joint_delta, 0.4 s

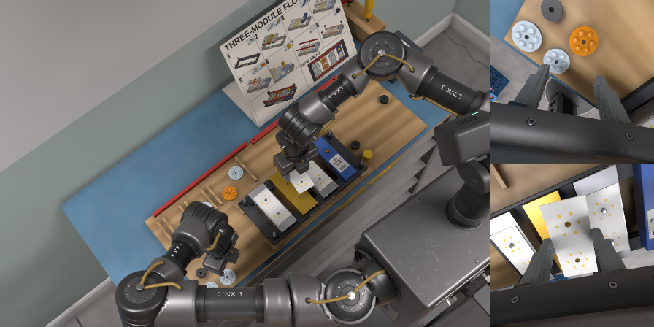R joints 100 -15 -114 84 -64 13 14, 454 85 109, -1 0 -100, -7 -100 0, 49. L joints 102 61 -124 130 -68 -10 7, 367 384 88, 0 0 -100, 53 -85 0, 58. Torso joints 771. Base. Camera -57 468 1499, 40 -18 -90, -57 -82 -9

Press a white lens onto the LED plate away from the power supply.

R473456474471525485440490 L466617492441513474419500 T502
